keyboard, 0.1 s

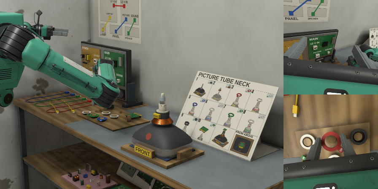R -224 577 2101, -22 94 26, 74 -1 67, 46. L -403 240 2257, 99 10 13, 13 2 -99, 110. Base. Camera 637, 0 25 97, 100 0 0

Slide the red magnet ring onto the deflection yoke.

R> d1 r25 s2 e2 x10
